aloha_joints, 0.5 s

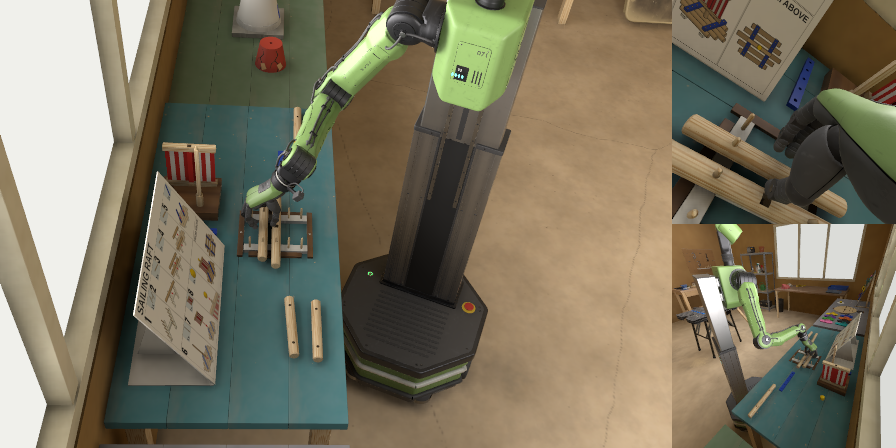R joints -10 31 102 -82 77, 378 -405 50, -3 9 -100, 37 -93 -9, 32, tips 15 22 124, 23 68 126, 7 69 125, -10 43 56. Torso joints 826. Base. Camera 1621 144 1482, -67 -19 -72, -35 93 8
[-0.177, 0.548, 1.784, -1.436, 1.341, 0.33, 0.015, 0.022, 0.124, 0.023, 0.068, 0.126, 0.007, 0.069, 0.125, -0.010, 0.043, 0.056, 0.826, 0.000, 0.000, 0.000]

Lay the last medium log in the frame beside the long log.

[-0.240, 0.646, 2.026, -1.495, 1.280, 0.30, 0.015, 0.025, 0.125, 0.024, 0.068, 0.125, 0.007, 0.069, 0.125, -0.010, 0.041, 0.064, 0.826, 0.000, 0.000, 0.000]
